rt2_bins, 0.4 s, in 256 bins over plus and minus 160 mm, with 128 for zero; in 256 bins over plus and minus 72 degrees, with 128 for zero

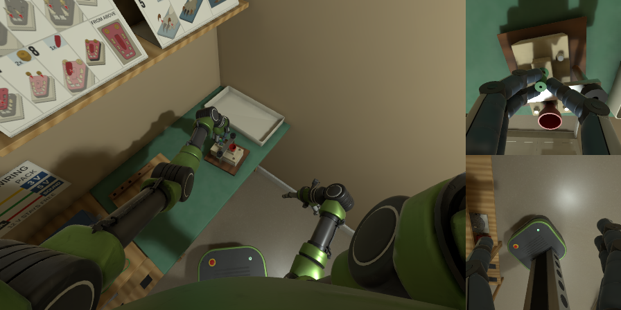R 326 -332 107, 6 -4 -100, -54 -84 0, 126, tips 0 -75 146, 12 74 147, -12 74 147. L 684 0 134, -4 3 -100, 62 -78 -5, 4, tips 0 11 145, 12 -10 147, -12 -9 147. Base. Camera 101 -7 970, 50 -5 -86, -9 -100 0

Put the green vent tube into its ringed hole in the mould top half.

0 128 128 128 128 128 128 0 128 128 128 128 128 128 128 128 128 128 128 122 128 128 128 255 128 128 128 128 128 128 128 128 128 128 128 128
